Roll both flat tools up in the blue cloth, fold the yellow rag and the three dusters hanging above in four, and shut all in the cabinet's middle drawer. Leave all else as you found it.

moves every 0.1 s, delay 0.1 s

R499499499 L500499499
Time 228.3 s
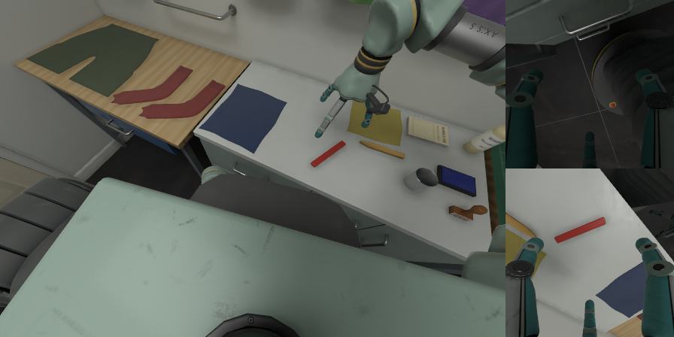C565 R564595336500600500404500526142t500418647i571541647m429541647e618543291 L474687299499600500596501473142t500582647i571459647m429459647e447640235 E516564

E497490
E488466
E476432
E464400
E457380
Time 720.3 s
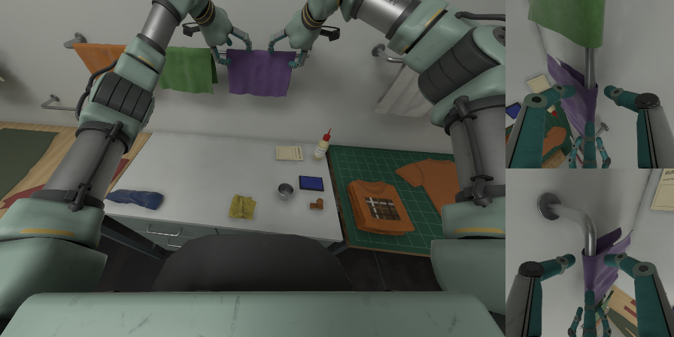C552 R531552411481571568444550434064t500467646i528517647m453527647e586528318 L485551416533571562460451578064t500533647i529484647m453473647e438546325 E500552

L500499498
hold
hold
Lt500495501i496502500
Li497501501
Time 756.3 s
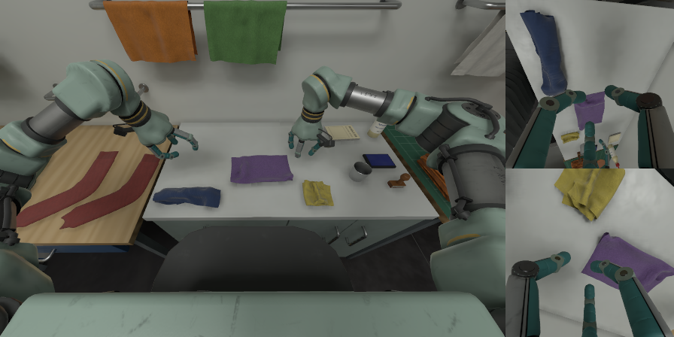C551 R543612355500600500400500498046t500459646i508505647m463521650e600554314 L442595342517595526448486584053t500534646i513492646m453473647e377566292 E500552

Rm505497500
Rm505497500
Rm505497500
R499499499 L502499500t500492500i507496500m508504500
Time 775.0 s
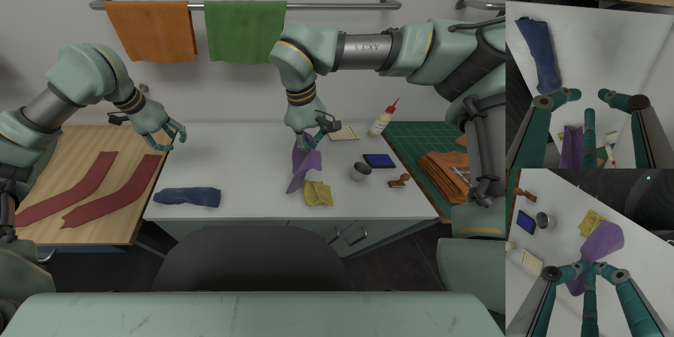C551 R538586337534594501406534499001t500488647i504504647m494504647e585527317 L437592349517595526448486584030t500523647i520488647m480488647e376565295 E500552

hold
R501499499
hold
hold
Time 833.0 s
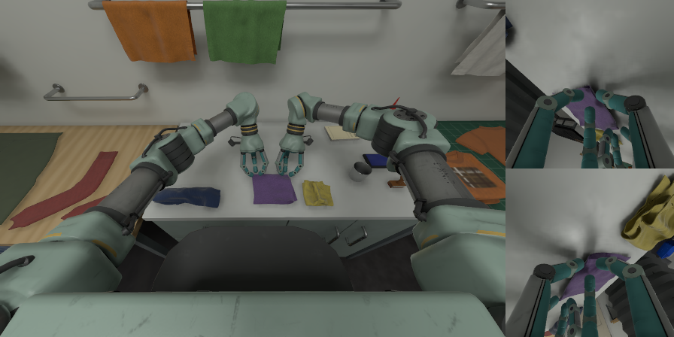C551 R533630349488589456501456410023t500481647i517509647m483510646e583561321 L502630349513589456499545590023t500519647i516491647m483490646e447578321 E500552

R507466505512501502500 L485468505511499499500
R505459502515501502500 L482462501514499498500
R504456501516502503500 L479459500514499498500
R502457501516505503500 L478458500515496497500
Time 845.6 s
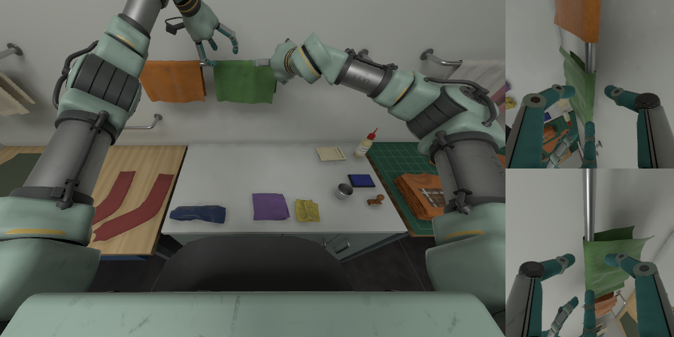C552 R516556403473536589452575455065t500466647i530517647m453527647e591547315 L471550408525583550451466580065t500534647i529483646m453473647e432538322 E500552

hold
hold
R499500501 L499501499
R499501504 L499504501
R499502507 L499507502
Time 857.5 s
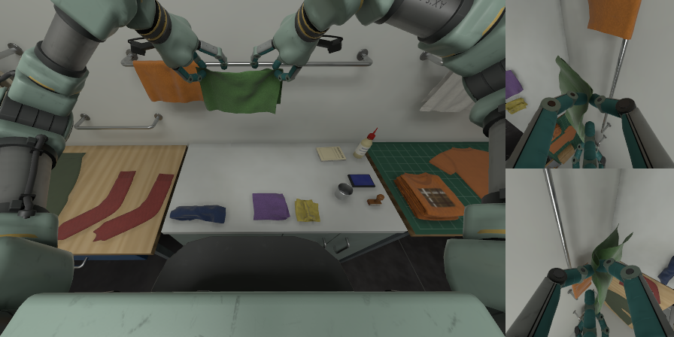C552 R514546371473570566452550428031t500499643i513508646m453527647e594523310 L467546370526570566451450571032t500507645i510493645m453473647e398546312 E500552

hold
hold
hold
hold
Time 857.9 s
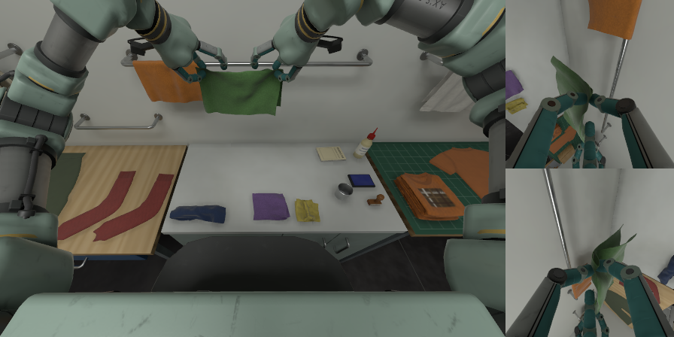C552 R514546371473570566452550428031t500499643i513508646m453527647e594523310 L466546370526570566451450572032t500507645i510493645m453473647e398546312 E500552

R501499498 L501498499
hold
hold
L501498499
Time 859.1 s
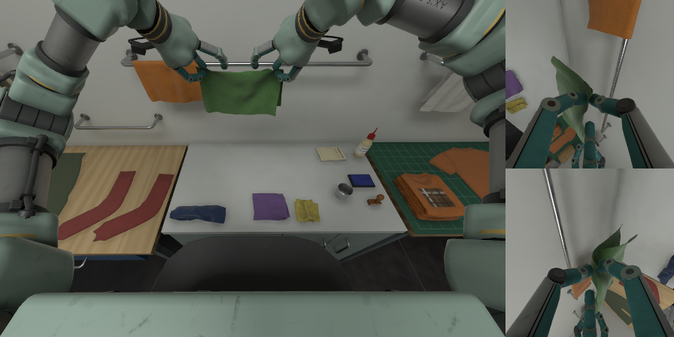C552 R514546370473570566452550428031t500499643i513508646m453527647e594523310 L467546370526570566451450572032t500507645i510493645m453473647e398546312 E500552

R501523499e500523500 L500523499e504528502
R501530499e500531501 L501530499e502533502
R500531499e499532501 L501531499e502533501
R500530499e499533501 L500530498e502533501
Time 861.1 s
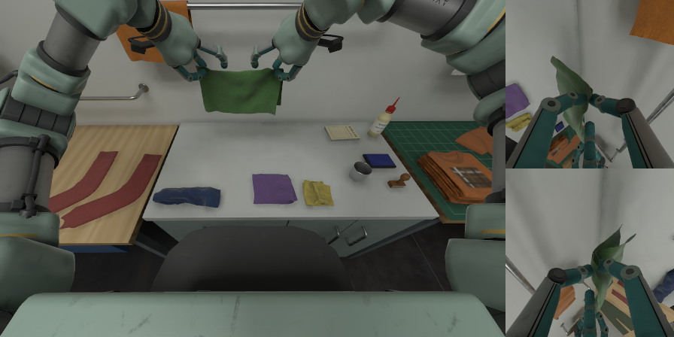C551 R515547372473570566452550427031t500499643i513508646m453527647e596524311 L468547371525570567450450571032t500507645i510493645m453473647e400548312 E500552

hold
hold
hold
hold
hold
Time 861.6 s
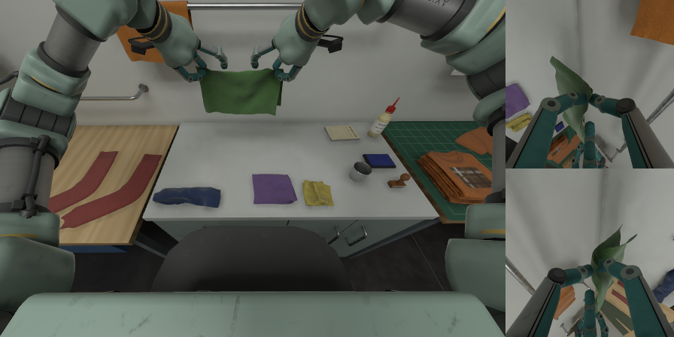C551 R515547372473570566452550427031t500499643i513508646m453527647e596524311 L468547371525570567450450571032t500507645i510493645m453473647e400548312 E500552

hold
hold
hold
hold
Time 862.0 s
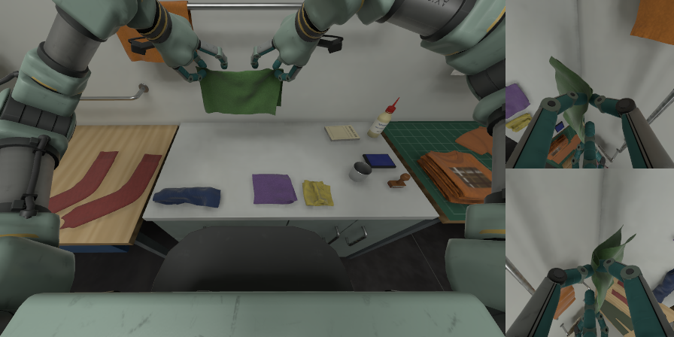C551 R515547372473570566452550427031t500499643i513508646m453527647e595524311 L468547371525570567450450571032t500507645i510493645m453473647e400548312 E500552

hold
R500500499 L499499499
R499501500 L498500500
R497503502 L496502502
R494504503 L494504503
R492506505 L492506505
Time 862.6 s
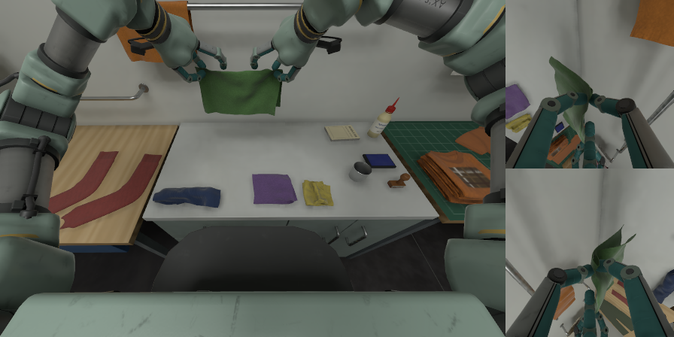C551 R514548372473570566452550427031t500499643i513508646m453527647e595524312 L466548372525570566450450571032t500507645i510493645m453473647e400549312 E500552

R490507507 L490507506499500500500
R489509508499500500500 L488508508
R488510509 L487509509
R487512510 L486511510
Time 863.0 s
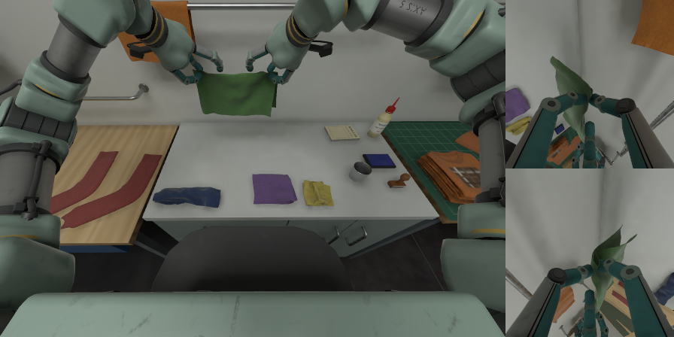C551 R511551375473571565452549427031t500499643i513508646m453527647e591526314 L463551375525571566450451572032t500507645i510493645m453473647e398552311 E500552

R485513511499500500500 L485513511
R485515512 L484515512499500500500
R485516513 L483515513
R485517513499500500500 L484516513
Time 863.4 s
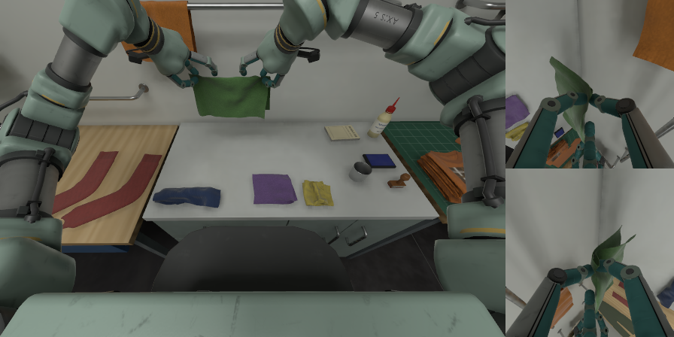C551 R507555379473572564452548426031t500499643i513508646m453527647e588528316 L458556378525572565450452572032t500507645i510493645m453473647e397556310 E500552

R485518513 L485517512499499501500
R486518513499499500500 L486518512
R487518512 L486518512
R488519512499500500500 L486519512499500500500
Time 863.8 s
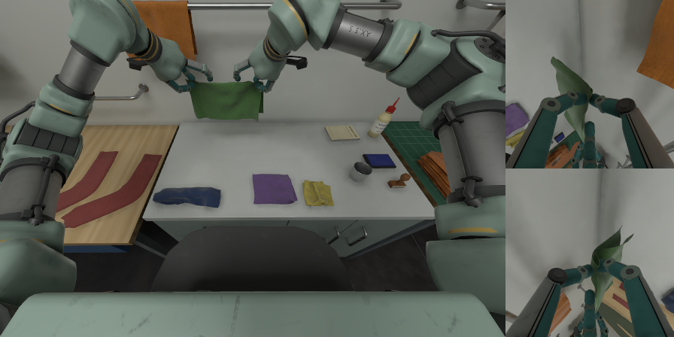C551 R502562383473572563453547426031t500499643i513508646m453527647e582532319 L453562382524573564450452573032t500507645i510493645m453473647e396561309 E500552

R488519512 L487518512
R488520512499500500500 L488519512499500500500
R489520511 L489519511
R490520511499500500500 L490520511499500500500e505517500
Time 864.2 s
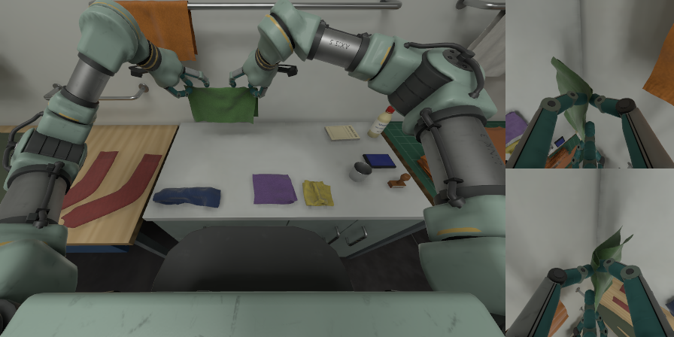C551 R497569388473573562453547425031t500499643i513508646m453527647e576537322 L448569387525574563450454573032t500507645i510493645m453473647e395567308 E500552

R492521511499500500500 L491520511499500500500e506517500
R491521512499500500500 L491521512
R492522512499500500500 L491522512499500500500
R492524513499500500500 L492523513499500500500
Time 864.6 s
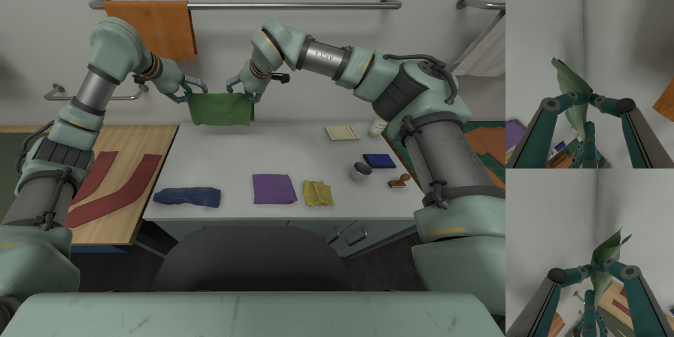C551 R494577392473574561453545424031t500499643i513508646m453527647e572542324 L445576391525574562450455574032t500507645i510493645m453473647e396572307 E500552

R492524512498500500500 L492524513498500500500
R493525512 L493524512
R493525512 L493525512
R494526511499500500500 L493525510499499500500
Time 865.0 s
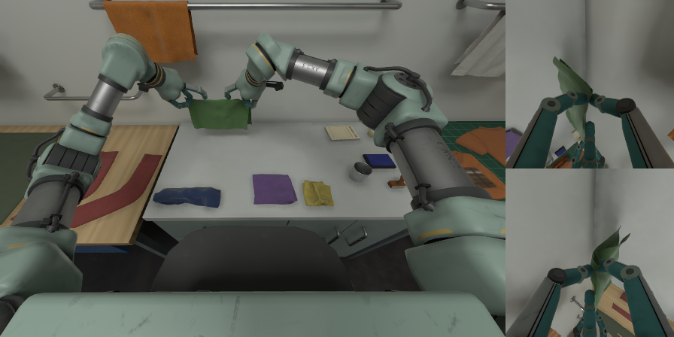C551 R490587398473576560453544424031t500499643i513508646m453527647e565549326 L441587397525576560451456575032t500507645i510493645m453473647e396578309 E500552

R495525509499500500500 L494524509
R496524507498500500500 L495524507498500500500
R498522504 L497522505
R499521500498500500500 L499521501498500501500
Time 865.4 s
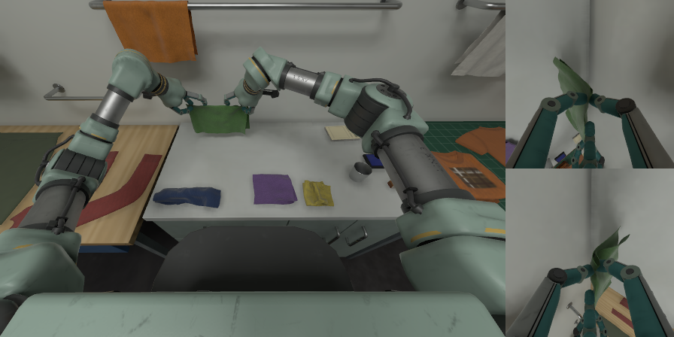C551 R489594400473577558453542423031t500499643i513508646m453527647e564552325 L440593399525577559450458576032t500507645i510493645m453473647e399579306 E500552

R500520495498500500500 L500520496498500501500
R501519487497500500500 L501519488497500500500
R501518480496500500500 L501518480496500500500
R502516476496500500500 L501516475496500500500
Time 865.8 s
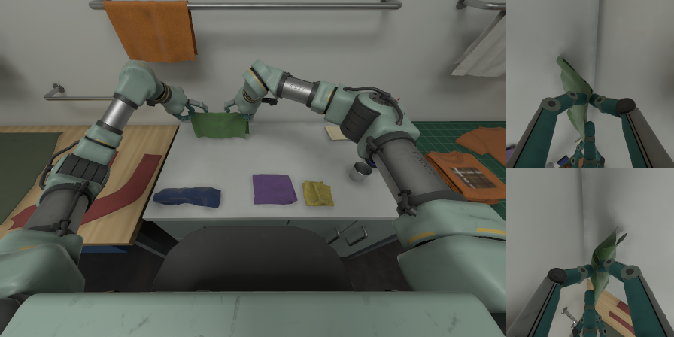C551 R489600397473579556453540421031t500499643i513508646m453527647e564556325 L440600396525579557450460577032t500507645i510493645m453473647e398583304 E500552

R501514474496500500500 L501513473496500500500
R502512473496500500500 L501512473496500500500
R502510473496500500500 L502510473496500500500e492509490
R502509472496500500500 L502510473496500500500
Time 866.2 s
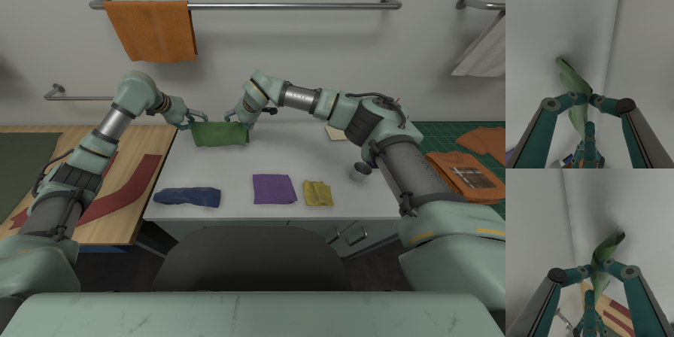C551 R488607391474581553453537420031t500499643i513508646m453527647e566560326 L439607390525581553451463579032t500507645i510493645m453473647e392587302 E500552

R501510472496500500500 L502509473496500500500
R501511474496500500500 L501510474496500500500
R501512475496500500500 L501512474496500500500
R501514476496500500500 L501514475496500500500
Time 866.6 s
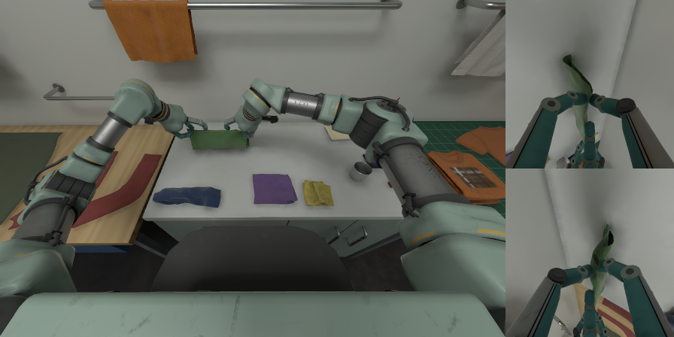C551 R489609381474583549453533418031t500499643i513508646m453527647e570559324 L440609380525583550450467580032t500507645i510493645m453473647e390587296 E500552

R501515476 L501515476496500500500
R502516477497500500500 L502515477
R502516477497500500500 L501516477497500500500
R502517477 L501517477
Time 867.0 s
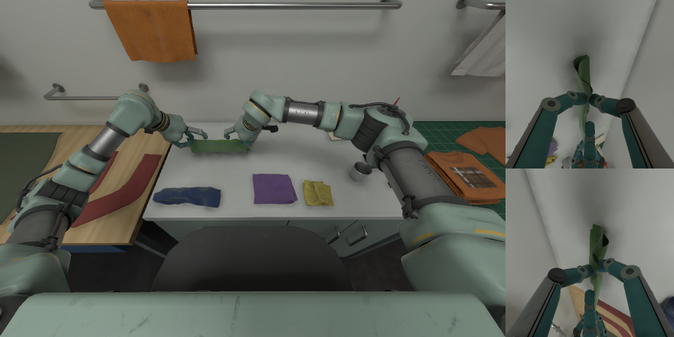C551 R490614374474585546453531417031t500499643i513508646m453527647e572562324 L441614372525585547450470581032t500507645i510493645m453473647e387589291 E500552

R501518477 L501517477
R501517477 L501517477
R501516478 L502516478
R501516478 L501516478
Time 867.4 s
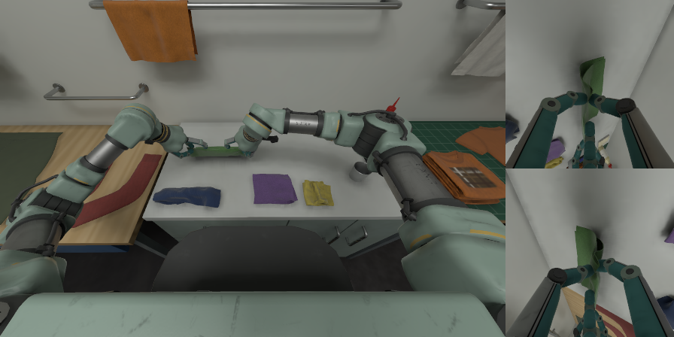C551 R490620366474585545453530417031t500499643i513508646m453527647e574566323 L441620365525585546450470581032t500507645i510493645m453473647e384592286 E500552

R501516478 L501515478
R502516479 L501515478e496511485
R502515479 L501514479e497511485
R502514480 L501513480
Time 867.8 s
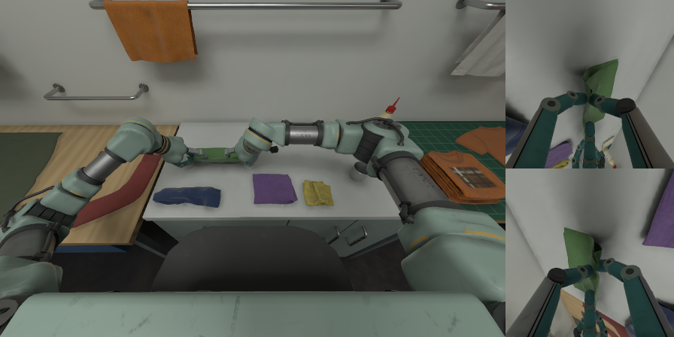C551 R490626360474585545453530417031t500499643i513508646m453527647e575570322 L441626359525585546450471581032t500507645i510493645m453473647e381595281 E500552

R501512481 L502512481
R501511482e502507498 L501511482
R501509483e501504499 L501509483
R501507485 L501507485
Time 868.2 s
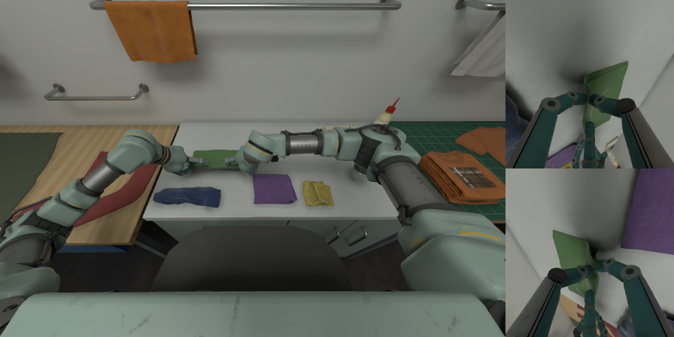C551 R490630354474585545453530417031t500499643i513508646m453527647e575573321 L441630353525585546450470581032t500507645i510493645m453473647e380598276 E500552

R501506486 L501506486
R501504488 L502505488
R501503490 L501503490
R501502492 L501502493
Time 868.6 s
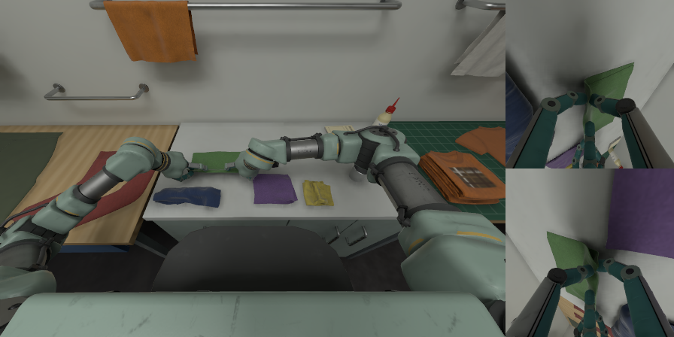C551 R490632351474585545453530417031t500499643i513508646m453527647e575573321 L441632349525585546450470581032t500507645i510493645m453473647e378598273 E500552

R501501494 L501501494
hold
R500500497
hold
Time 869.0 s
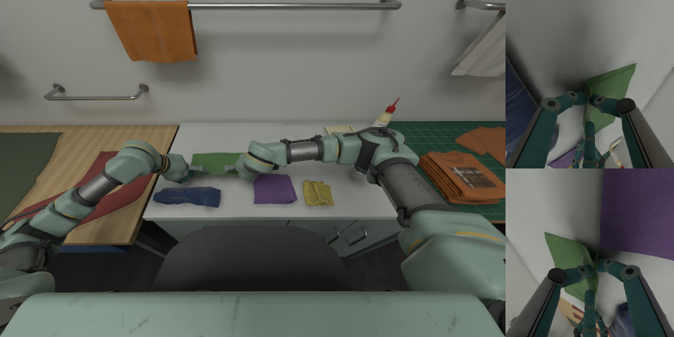C551 R490633349474585545453530417031t500499643i513508646m453527647e575574321 L441633348525585546450471581032t500507645i510493645m453473647e378598272 E500552

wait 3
R501498499
R502498500
L501498500
hold
hold
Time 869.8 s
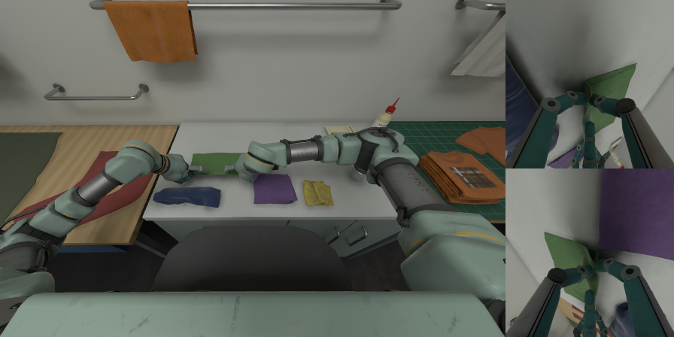C551 R490633349474585545453529417031t500499643i513508646m453527647e576574321 L441633348525585546450471581032t500507645i510493645m453473647e378598272 E500552

hold
Lt500504499i504499502
hold
Lt500504499
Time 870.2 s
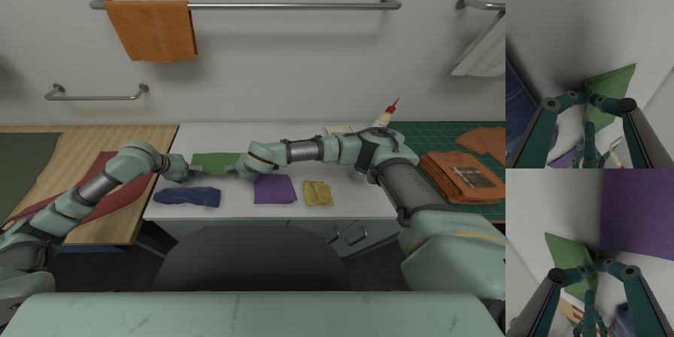C551 R490633349474585545453529417031t500499643i513508646m453527647e576574321 L441633348525585546450471581036t500509644i512493646m453473647e378598272 E500552

Lt500504500
Lt500505500
Lt500506501
Lt500507501
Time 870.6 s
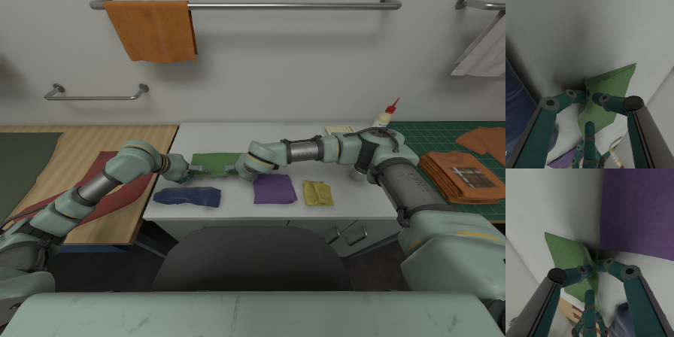C551 R490633349474585545453529417031t500499643i513508646m453527647e576574321 L441633348525585546450471581040t500515644i513492647m453473647e378598272 E500552

Lt500507501
Lt500507501
Lt500508501
Lt500508501
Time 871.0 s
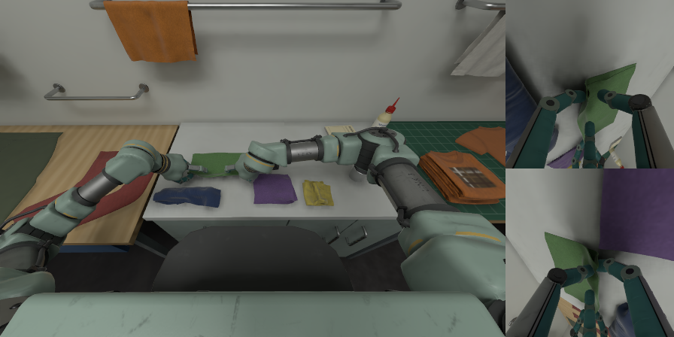C551 R490633349474585545453529417031t500499643i513508646m453527647e576574321 L441633348525585546450471581046t500523645i513492647m453473647e378598272 E500552

Lt500508501
Lt500508501
Lt500508501
Rt500495501i500500501 Lt500508500
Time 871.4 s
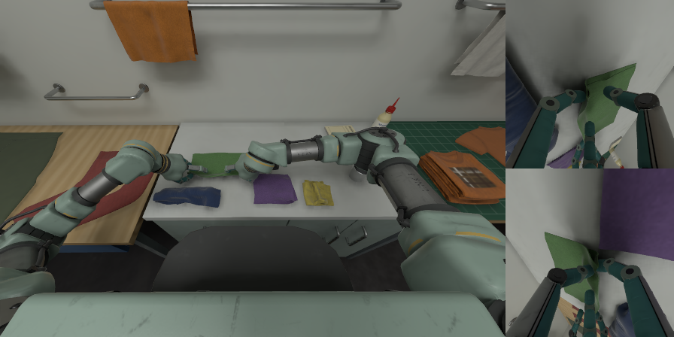C551 R490633349474585545453529417031t500499643i513508646m453527647e576574321 L441633348525585546450471581054t500535647i513492647m453473647e378598272 E500552

Lt500507500
Rt500495501 Lt500506500
Rt500495501
Rt500495501
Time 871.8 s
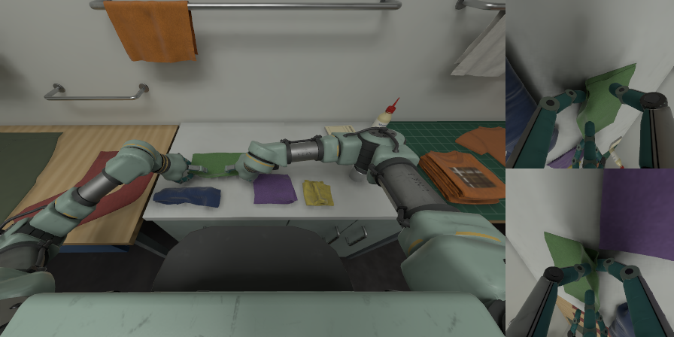C551 R490633349474585545453529417035t500494644i514508647m453527647e576574321 L441633348525585546450471581058t500542647i513492647m453473647e378598272 E500552

Rt500496500
Rt500496499
Rt500496499
Rt500495500
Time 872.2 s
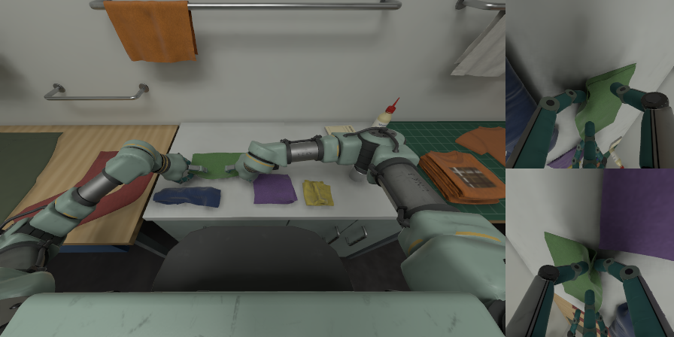C551 R490633349474585545453529417039t500488644i513508647m453527647e576574321 L441633348525585546450471581059t500543647i513492647m453473647e378598272 E500552

Rt500493501
Rt500493502
Rt500492502
Rt500492501
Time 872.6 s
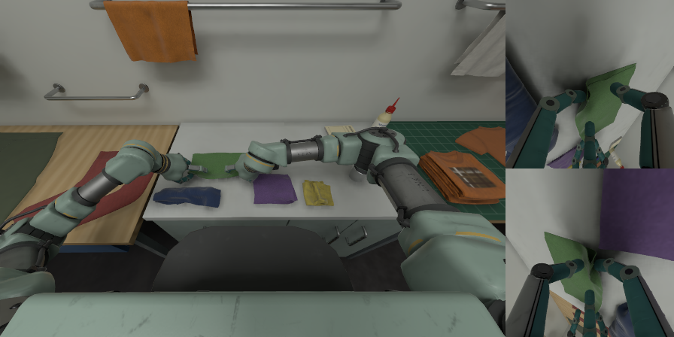C551 R490633349474585545453529417044t500480645i513508647m453527647e576574321 L441633348525585546450471581059t500543647i513492647m453473647e378598272 E500552

Rt500493501
Rt500493501
R501498497t500492501 L500497496499500500500
R502497495499500500500t500493501 L499496494498500500500
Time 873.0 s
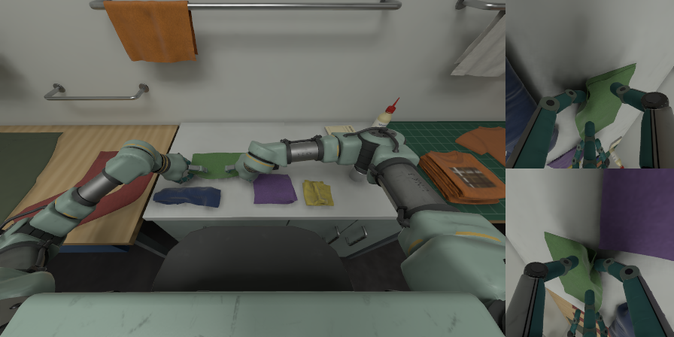C551 R490633349474585545453529417051t500470647i513508647m453527647e576574321 L441633348525585546450471581059t500543647i513492647m453473647e378598272 E500552

R504495493t500493500 L497493491497500500500
R505493491497500500500t500493500 L496489490496500501500
R506490492496500500500t500493500 L494481492494500501500
R507486494495500500500t500494500 L494474496492501500500
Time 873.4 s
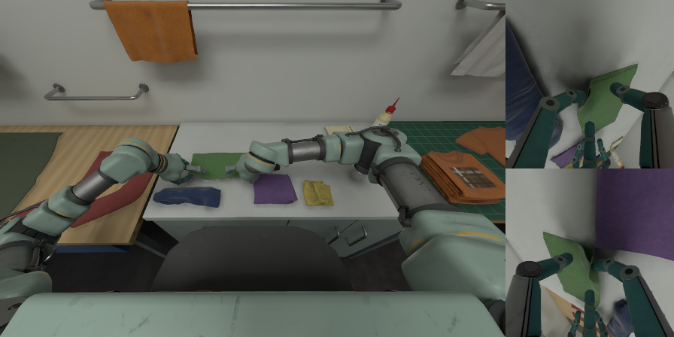C551 R495627349475587543451527417057t500461647i513508647m453527647e580569321 L443626349526587542452474584059t500543647i513492647m453473647e378591278 E500552

R507480497494500500500 L493471499492502500500
R507476499493500500500 L495473500492504501500
R506476499493500500500 L495479500494508502500
R506478499493501500500 L496485500497512503500
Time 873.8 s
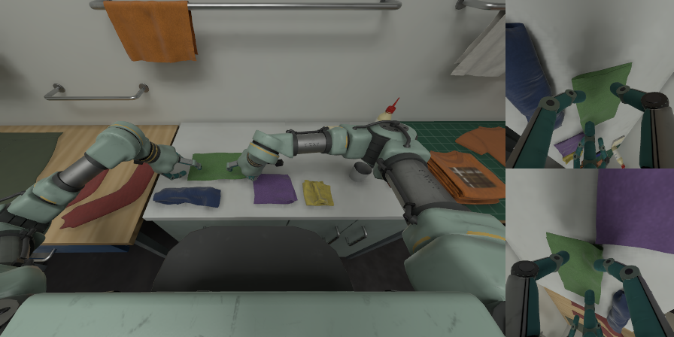C551 R493625347474589536453521414059t500457647i513508647m453527647e579568321 L437622345525591534453481586059t500543647i513492647m453473647e375587277 E500552

R506483499494504500500 L496489500499515503500
R505487499494508500500 L497491501500517504500
R505490499495510501500 L497491501500517504500
R505491499495511501500 L498492502500518504500
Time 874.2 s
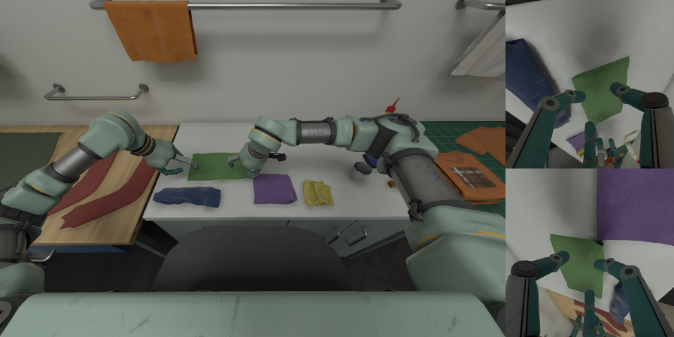C551 R495620346476592532448516416059t500457647i513508647m453527647e579565322 L436619346527592528470481593059t500543647i513492647m453473647e374585279 E500552

R505492499496511500500 L498492503500517504500
R505492499496511500500 L498493503500517504500
R504492499496510500500 L498492504500517504500e507499511
R505493499496510500500 L498493504500517504500
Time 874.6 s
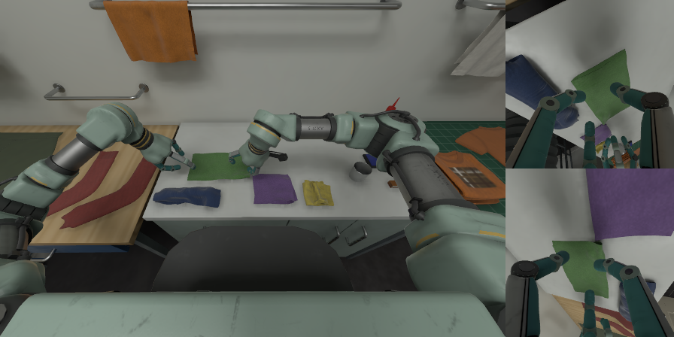C551 R496619346479593530439512422059t500457647i513508647m453527647e579564322 L435617347528593523487480597059t500543647i513492647m453473647e375583281 E500552

R505493499496510500500 L498493505501517504500
R505493499496511500500 L498494505501517504500
R504493499496511500500 L498494505500517504500
R504493499496511500500 L499494506500517504500
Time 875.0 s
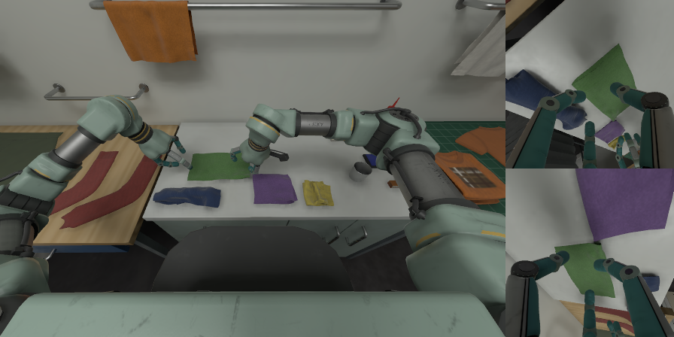C551 R498617346483594528429508430059t500457647i513508647m453527647e578562323 L434616348528595517509480597059t500543647i513492647m453473647e377582285 E500552

R504494499496511501500 L499494507500517504500
R505495499496511501500 L499495507500517504500
R505495499496511500500 L499495508500517504500
R505495499496511500500 L499495507500517504500
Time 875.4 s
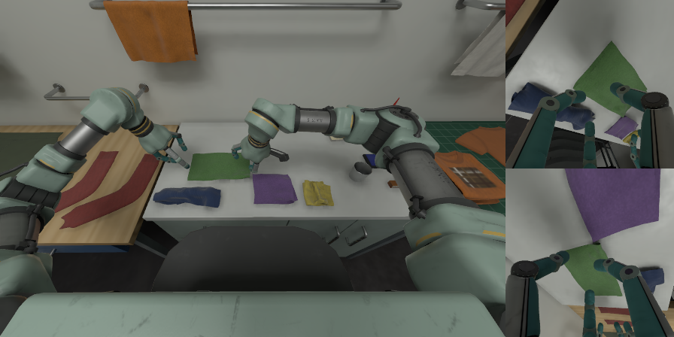C551 R503611348487596526419505441059t500457647i513508647m453527647e580558322 L437611355527596511531481593059t500543647i513492647m453473647e382577294 E500552

R504495499496510500500 L499495508501517504500
R504495499496510500500 L499495509501517504500
R504495499496510500500 L500496510501517504500
R504495499495511500500 L500496510500518504500
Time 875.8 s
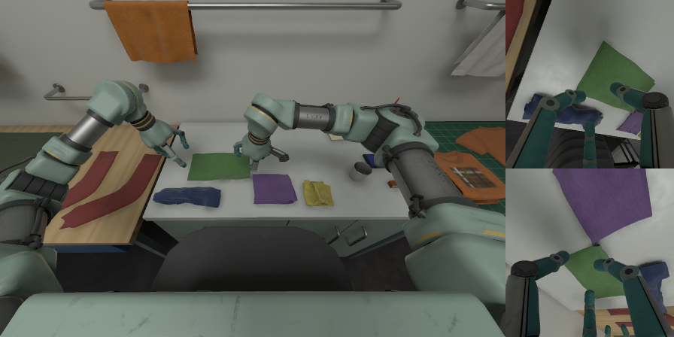C551 R500614346488597523415502447059t500457647i513508647m453527647e576561323 L433614353524597507545482587059t500543647i513492647m453473647e382580292 E500552

R504496499495511500500 L499496510500517504500
R503496499496511501500 L500496511500517504500
R503497499496511501500 L499497511500517504500
R503497499496511500500 L500497512500517504500
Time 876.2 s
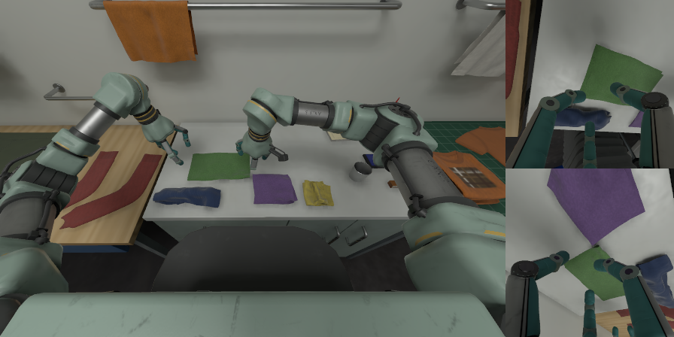C551 R501613346491598519409499459059t500457647i513508647m453527647e575561323 L432613358520598502564485576059t500543647i513492647m453473647e387578298 E500552

R503497499496511500500 L500497512501517504500
R503497499496510500500 L501497513501517504500
R503497499496510500500 L501498512501517504500
R503498499496510500500 L501498512500517504500
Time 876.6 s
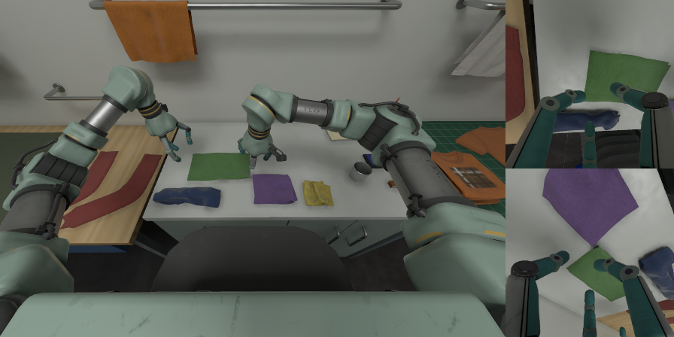C551 R502613346493599515404498471059t500457647i513508647m453527647e574561323 L432613362516599499578488562059t500543647i513492647m453473647e392577302 E500552

R502498499496510500500 L501498512500516504500
R502498499496509500500 L501498512500515503500
R502498499497509500500 L501498511501513503500
R502498500497508501500 L501497510501512503500
